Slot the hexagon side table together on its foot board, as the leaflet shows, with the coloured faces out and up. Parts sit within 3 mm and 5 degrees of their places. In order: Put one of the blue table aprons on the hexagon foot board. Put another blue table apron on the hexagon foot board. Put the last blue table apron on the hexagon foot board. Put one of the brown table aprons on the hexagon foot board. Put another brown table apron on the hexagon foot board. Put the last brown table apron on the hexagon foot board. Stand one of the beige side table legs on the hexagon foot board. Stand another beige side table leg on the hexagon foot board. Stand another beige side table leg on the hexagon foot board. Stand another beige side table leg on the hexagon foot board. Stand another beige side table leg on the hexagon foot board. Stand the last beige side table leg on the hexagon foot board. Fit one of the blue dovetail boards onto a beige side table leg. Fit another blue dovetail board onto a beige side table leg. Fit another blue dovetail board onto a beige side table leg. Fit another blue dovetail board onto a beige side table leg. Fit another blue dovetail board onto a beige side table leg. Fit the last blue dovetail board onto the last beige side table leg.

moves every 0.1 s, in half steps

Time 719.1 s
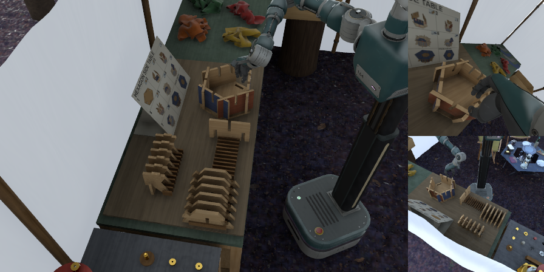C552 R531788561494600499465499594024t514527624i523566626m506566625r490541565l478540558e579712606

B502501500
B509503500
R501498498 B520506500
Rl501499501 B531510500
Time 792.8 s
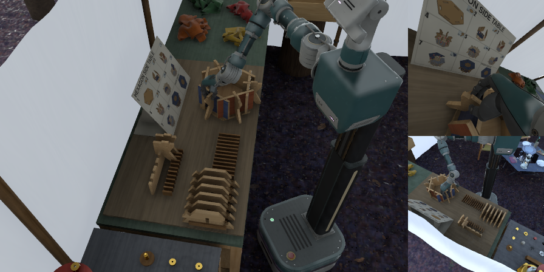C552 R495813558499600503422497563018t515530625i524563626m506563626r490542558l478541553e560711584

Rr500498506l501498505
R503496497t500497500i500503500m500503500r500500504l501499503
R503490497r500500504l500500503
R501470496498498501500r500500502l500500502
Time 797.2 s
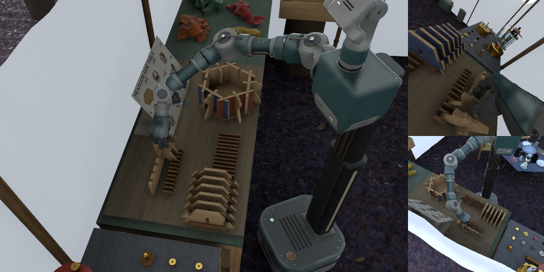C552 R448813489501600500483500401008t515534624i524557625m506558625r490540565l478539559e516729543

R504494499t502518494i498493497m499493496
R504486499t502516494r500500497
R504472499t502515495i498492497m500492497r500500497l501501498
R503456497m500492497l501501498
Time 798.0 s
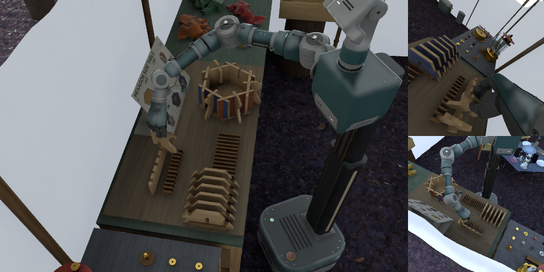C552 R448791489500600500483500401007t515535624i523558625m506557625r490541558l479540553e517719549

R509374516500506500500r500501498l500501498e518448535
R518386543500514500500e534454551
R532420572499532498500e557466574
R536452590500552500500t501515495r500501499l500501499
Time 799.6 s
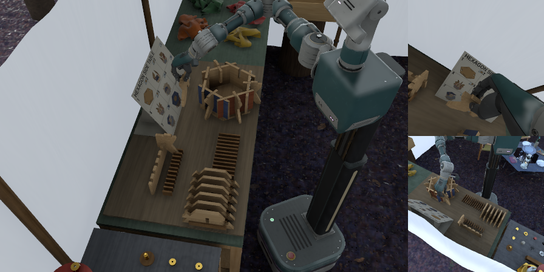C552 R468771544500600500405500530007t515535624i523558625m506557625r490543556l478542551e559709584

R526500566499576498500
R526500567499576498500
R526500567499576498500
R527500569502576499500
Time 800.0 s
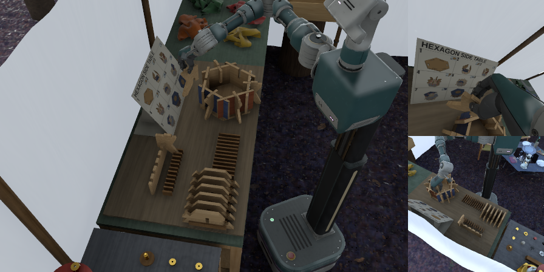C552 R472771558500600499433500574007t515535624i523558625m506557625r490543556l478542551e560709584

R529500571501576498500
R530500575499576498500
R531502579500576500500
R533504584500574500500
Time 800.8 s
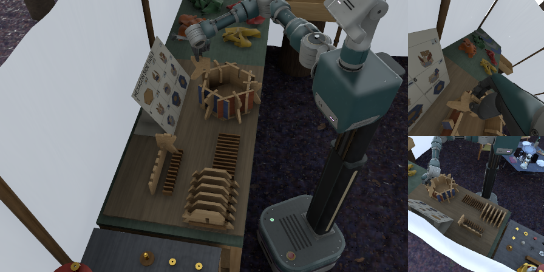C552 R483782589500600500516500599007t515535624i523558625m506557625r490543556l478542551e557709583

R506556509
R503534497
R503516497
hold
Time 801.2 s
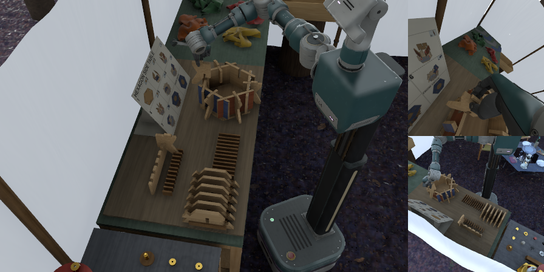C552 R483789589500600500516500599007t515535624i523558625m506557625r490543556l478542551e555710582

hold
hold
R501500498
R501502498
R503506497501498498500
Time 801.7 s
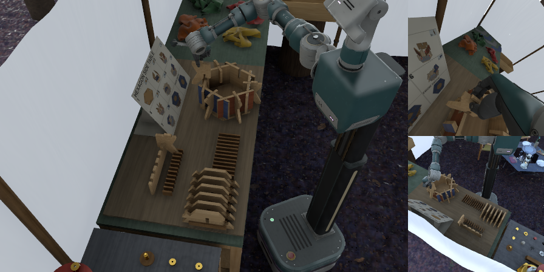C552 R483789589500600500516500599007t515535624i523558625m506557625r490543556l478542551e555710582

R503508497503498497500
R503510497505496497500
R501510498
R501510498501498498500
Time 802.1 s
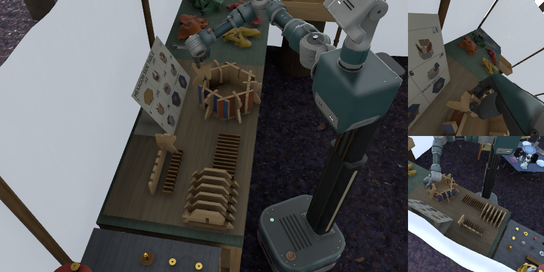C552 R483791589502600503514497599007t515535624i523558625m506557625r490543556l478542551e553710581

R504510499
R504510499
R504510499
R503510497
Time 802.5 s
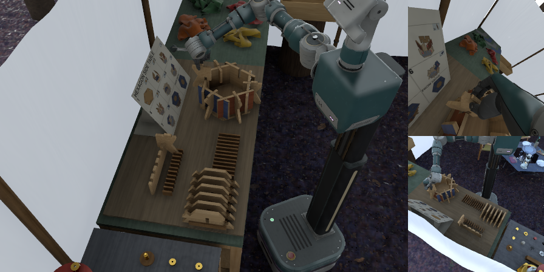C552 R483794589503600503514497599007t515535624i523558625m506557625r490543556l478542551e552711581

R503510497
R501510498
R501510498
R504510499
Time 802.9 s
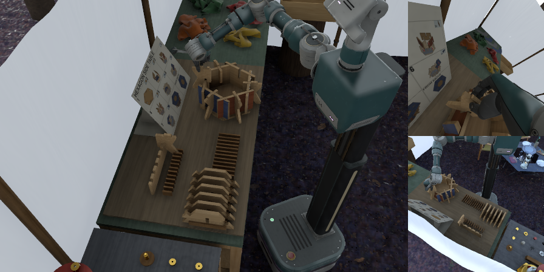C552 R483796589503600503514497599007t515535624i523558625m506557625r490543556l478542551e551711580

R504510499
R504510499
R503510497
R504508499
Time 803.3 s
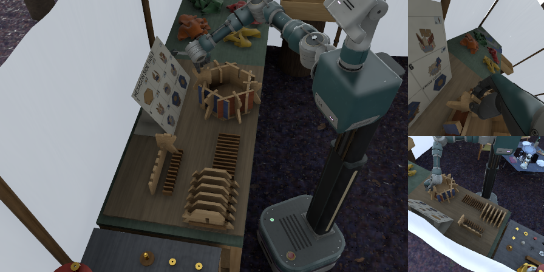C552 R483799589503600503514497599007t515535624i523558625m506557625r490543556l478542551e550712580

R502506499
hold
R503500497
hold
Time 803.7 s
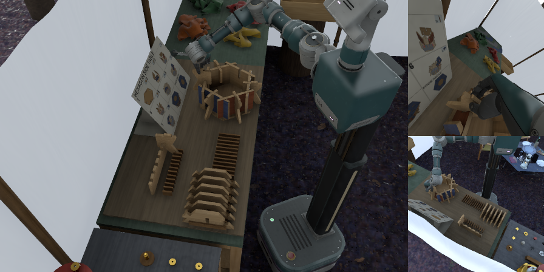C552 R483800589503600503514497599007t515535624i523558625m506557625r490543556l478542551e550712579

Rt500515495i500493498m499492496
hold
R502502499
R501508498
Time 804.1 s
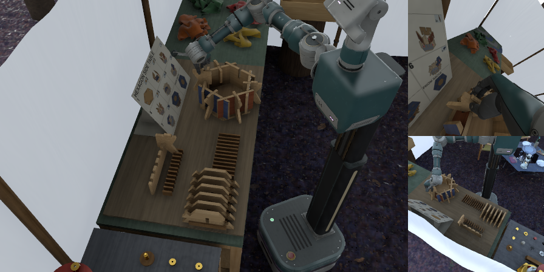C552 R483800589503600503514497599007t515535624i524557625m506557625r490543556l478542551e550712579

R503520497
R503534497
R504542499
R502542499
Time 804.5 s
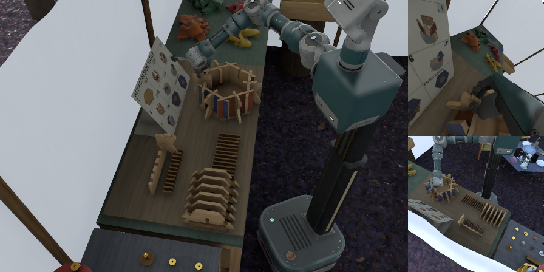C552 R483808589503600503514497599007t515535624i524557625m506557625r490543556l478542551e547714578

R502534499
R504526499
R503516497501500502500
R504510499
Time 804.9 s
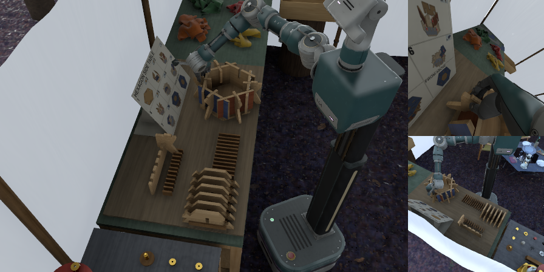C552 R483813589503600503514497599007t515535624i524557625m506557625r490543556l478542551e544715576

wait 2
Rt501512496i498494498m500494497
Rt500505499i499498499m500498499
R503490497t500499500i500501500m500501500
R503478497t500499500
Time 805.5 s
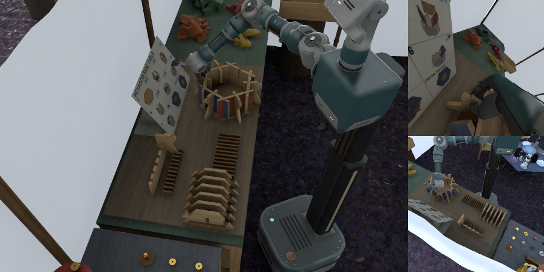C552 R483813589503600503514497599009t515534624i524558625m506558626r490543556l478542551e544716576

R501454498500496500500t500499500i501502500m500501500
R499434490500488500500t500498500i500502500m500502500
R490430463501464502500t500495500i500506500m500506500r500500501l500500501
R480442435501442502500t500495500i500507500m500507500r500499504l501498503
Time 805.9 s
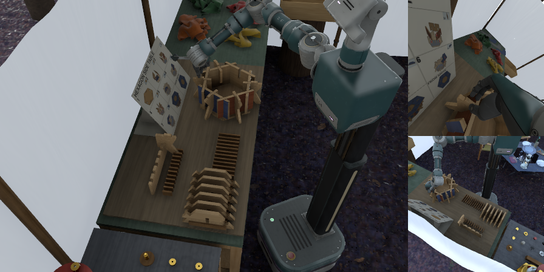C552 R482802586502600503504497600015t514531625i524561626m506561626r490543556l478542551e550712580

R474462418500428500500i500505500l501497504
R471482417500426500500t501500500i499501500m500501500r500498506l500499503
R472494420498426501500i499499500r500500504l500500502
R476498426498428501500r500500504l500500502
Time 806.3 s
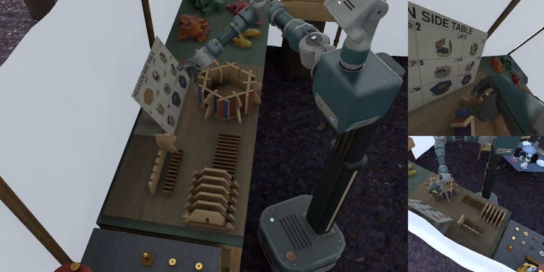C552 R476797570501600503455497589022t515529624i524566626m506566626r490541562l478540555e553711581

R479498429498428501500r500500502
R479498431499426502500r500500502l501500502
R480498433499426502500r500500502
R478498433498426501500l500500502
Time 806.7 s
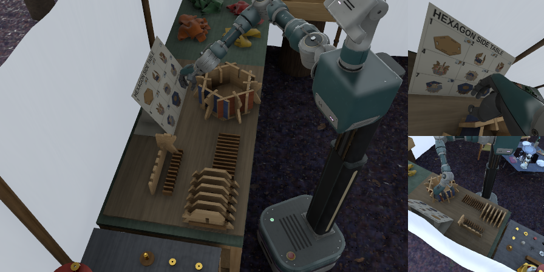C552 R471797556499600502417498555021t515529624i524565625m506565626r490541565l478540558e555710582

R479498435500428500500r500499501
R479496435500428500500l500500501
R481498437498426501500
R479498437498426501500l501499501
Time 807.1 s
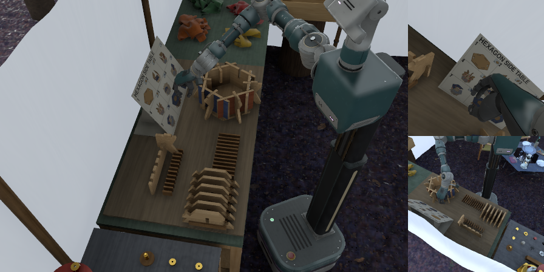C552 R467797543499600501400499508021t515529624i524565625m506565626r490540566l478540559e554711581

R479498437500428500500
R479498437500430500500
R479498437500432500500e460504482
R480498441501434502500e457502478
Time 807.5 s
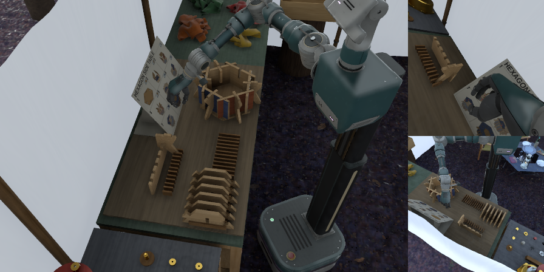C552 R462797531500600500408500460021t515529624i524565625m506565626r490540566l479539560e548712578

R479496437501434502500
R480500433500432500500
R478500425500430500500
R476502419500426500500
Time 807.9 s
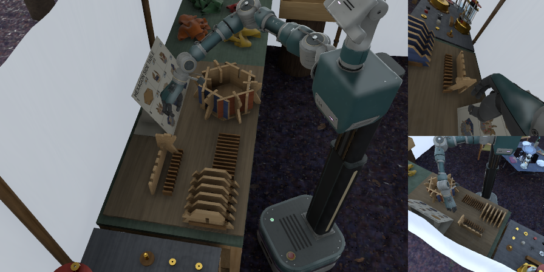C552 R457797518500600500436500423021t515529624i524565625m506565626r490540566l479539560e537715571

R475506414500426500500
R472516412500430500500
R478524425500444500500
R487530450500466500500e456526437
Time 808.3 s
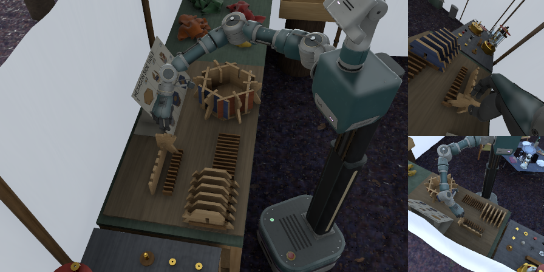C552 R451801501501600500478500402021t515529624i524565625m506565626r490540566l479539560e523722556

R496524478501486502500
R500510494
hold
hold
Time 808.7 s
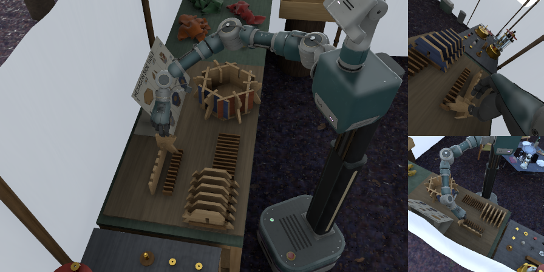C552 R450804499500600500484500401021t515529624i524565625m506565626r490540566l479539560e520724552

hold
hold
R504498499
R504502499
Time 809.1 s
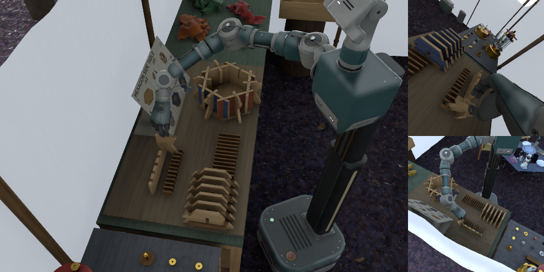C552 R450804499500600500484500401021t515529624i524565625m506565626r490540566l479539560e520724552

R504506499
R503518497501500498500
R503528497
R506536498
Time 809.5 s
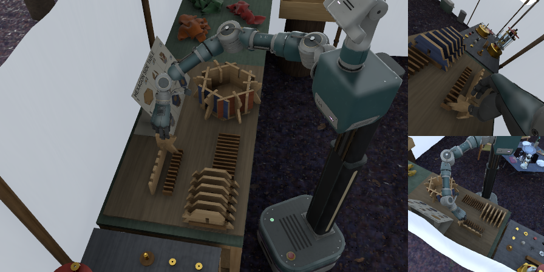C552 R450808498501600500484500401021t515529624i524565625m506565626r490540566l479539560e519726550

R504532501
R504522499t500505500i500495500m500495500
R503512497
R504506499t500505500i500494500m500494500
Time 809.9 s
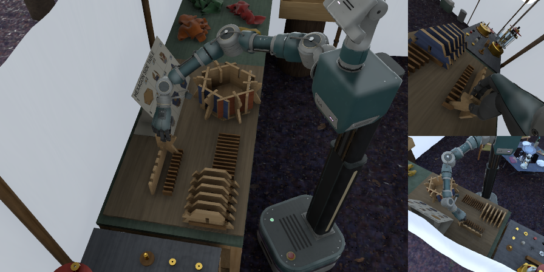C552 R450813498501600500484500401013t515533625i524561626m506561626r490540566l479539560e519729549

Rt500505500i500494500m500494500
Rt500505500i500494500m500494500
Rt500503499i500498499m500498499
Rt501510496i499496498m500497497r500500498l500500498
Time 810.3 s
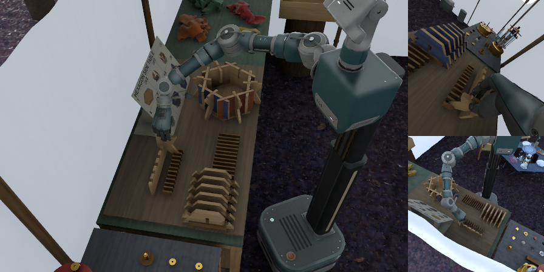C552 R450813499501600500484500401009t515534625i524558626m506558626r490540566l479539560e519729549

Rt501516494i498494497m500494496r500500497l501500497
Rt501517494i498493497m500493496r500500497
R503494497i499492497m500492497r500500497l501501497
R503488497r500500497
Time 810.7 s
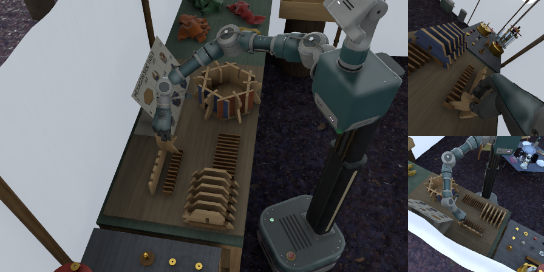C552 R450813499501600500484500401007t515535624i524557625m507558625r490540562l479540556e519729549

R502474499r500500497l500500498
R502460499t502516495r500500497l500500498
R502440499
R503420497r500501497l500501498e503460518
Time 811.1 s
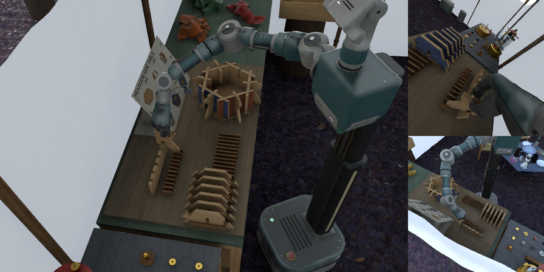C552 R450804499501600500484500401007t515536624i524557625m507558626r490540559l479540553e520726551

R504400499e504452522
R504382499e508450523
R504376499m499492496r500501499l500501499e510456520
R504378499e506456515
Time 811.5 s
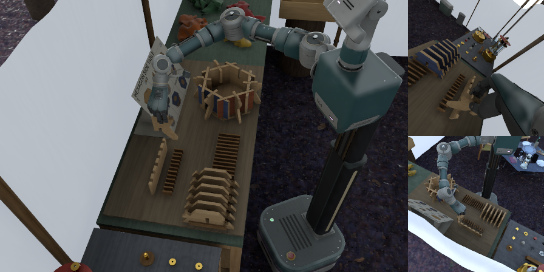C552 R450781499501600500484500401007t515536624i524557625m507558626r490541557l478541552e522715557

R503400497
R504428499r500501499l500501499
R504458499
hold
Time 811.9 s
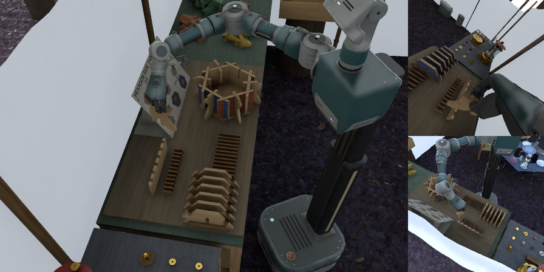C552 R450769499501600500484500401007t515535624i524557625m507558625r490542556l478542551e523710559

Rr499501499
hold
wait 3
B499498500
B495490500
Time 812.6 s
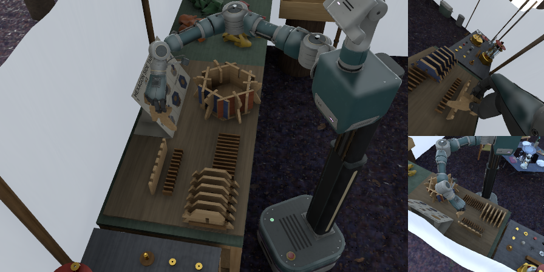C552 R450769499501600500484500401007t515535624i524557625m507558625r490543555l478542551e523710559

B489479501
B484469501
B480462501
B478459501
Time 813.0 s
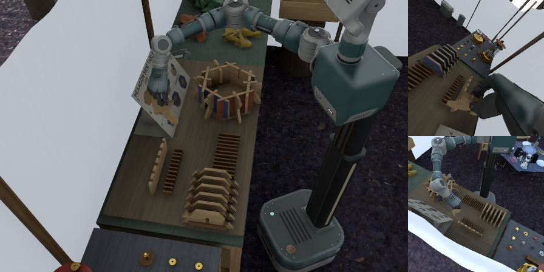C552 R452769511501600500484500401007t515535624i524557625m507558625r490543555l478542551e525710571

Rt503516494 B479459502
B482464502
B486472501
B490482501
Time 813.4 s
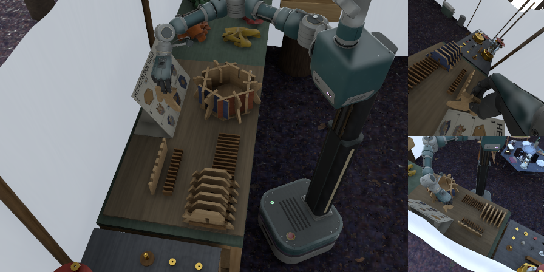C552 R453769527501600500484500401007t516536624i524558625m507558625r490543555l478542551e526710586

hold
hold
hold
hold
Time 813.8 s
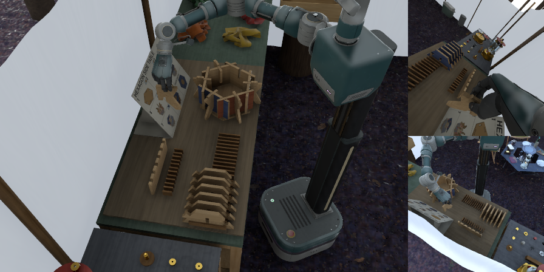C552 R454769527501600500485501401007t516536624i524558625m507558625r490543555l478542551e526710588

hold
hold
hold
hold
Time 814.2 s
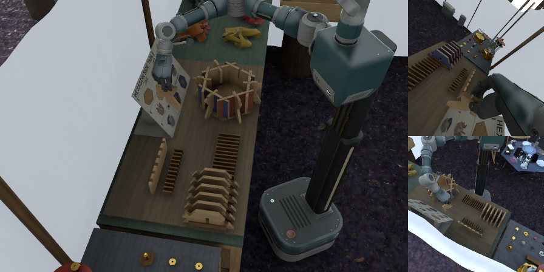C552 R454769528501600500484500401007t516536624i524558625m507558625r490543555l478542551e526710589

hold
R515498508500498500500
R530498525500494500500
R555500551500486500500
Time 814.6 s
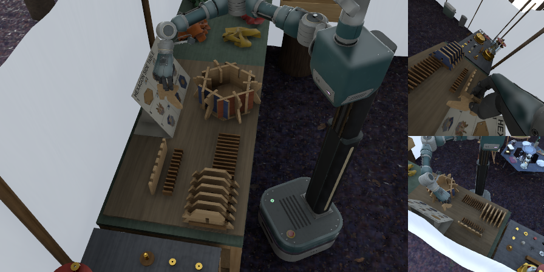C552 R456769530501600500486500401007t516536624i524558625m507558625r490543555l478542551e528710591

R576500569500480500500
R593502583500474500500
R597502586500470500500
R598504588500464500500
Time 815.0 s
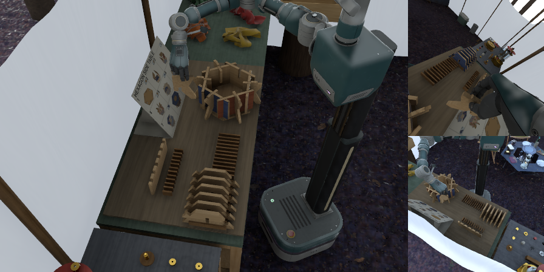C552 R472769546501600500503500400007t516536624i524558625m507558625r490543555l478542551e541711603

R596502588500462500500
R596502588500460500500
R598502588502460499500
R599504590502460499500
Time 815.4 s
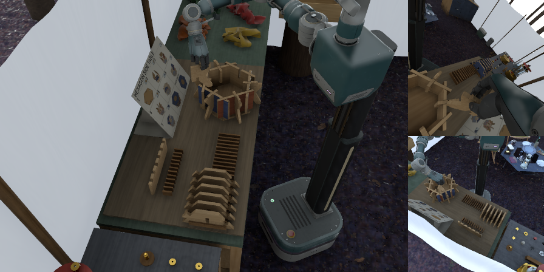C552 R491770564500600500529500404007t516536624i524558625m507558625r490543555l478542551e556709612

R599504590502460499500
R599504590499460498500
R599502590499460498500
R599502590500462500500
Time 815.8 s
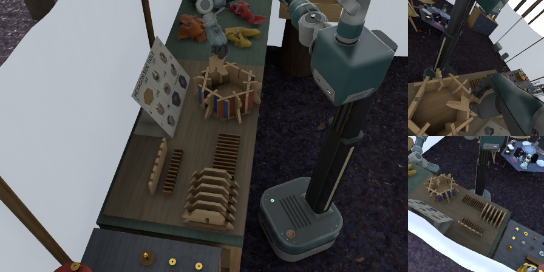C552 R510771583500600500554500416007t516536624i524558625m507558625r490543555l478542551e571706617

R599502590502464499500e574504515
R599506590502466499500e575510511
R593514585501470498500e568506507
R582540575501476498500
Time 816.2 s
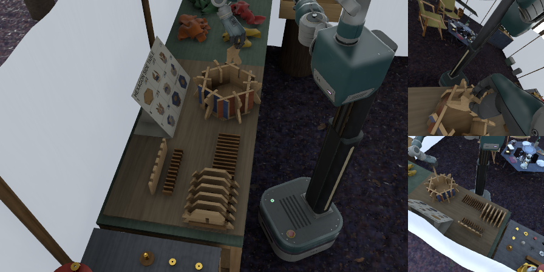C552 R529772601499600500572500430007t516536624i524558625m507558625r490543555l478542551e587706619

R563564558501482498500
R536572534
R514564513
R502544499
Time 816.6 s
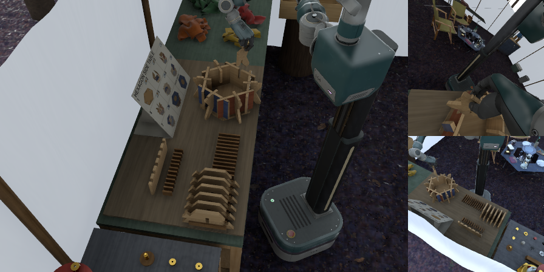C552 R538785609500600500577500436007t516536624i524558625m507558625r490543555l478542551e590705619

R501524498
R501508498501500502500
R501502498
hold
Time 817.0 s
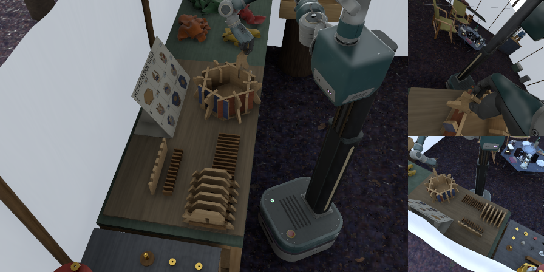C552 R538788609500600500577500437007t516536624i524558625m507557625r490543555l478542551e589705619

hold
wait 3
R499500496
hold
hold
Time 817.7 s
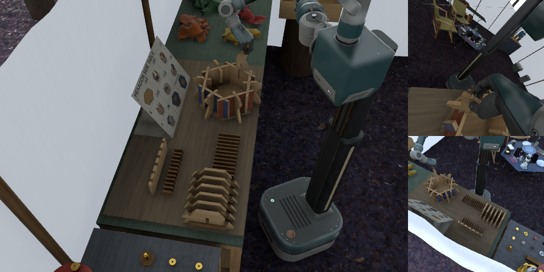C552 R538789609500600500577500436007t516536624i524558625m507557625r490543555l478542551e588706619

hold
hold
R501500496
R501504496
R501508496498498499500
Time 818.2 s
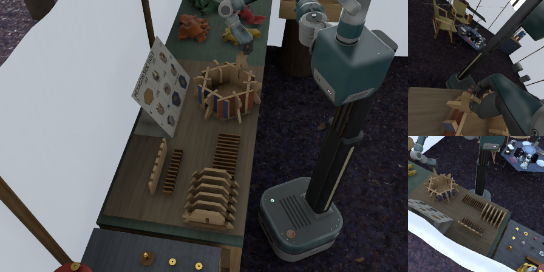C552 R538789609500600500577500436007t516536624i524558625m507557625r490543555l478542551e588706619

R501510496
R499510496498498499500
R499510498
R499510498
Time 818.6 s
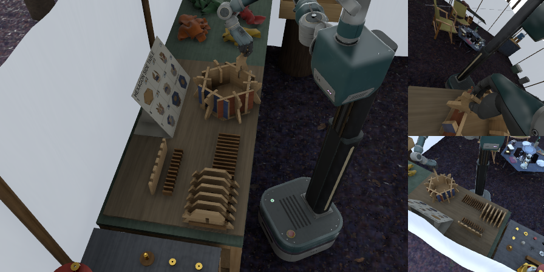C552 R537792609501600498578499437007t516536624i524558625m507557625r490543555l478542551e586706619

R501512498500500500500
R501512498
R501510498
R501510498
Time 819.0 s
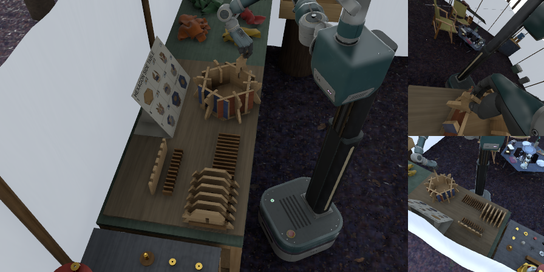C552 R537794609501600498578498437007t516536624i524558625m507557625r490543555l478542551e585706619

R501512498
R501512498
R501510498
R501510498
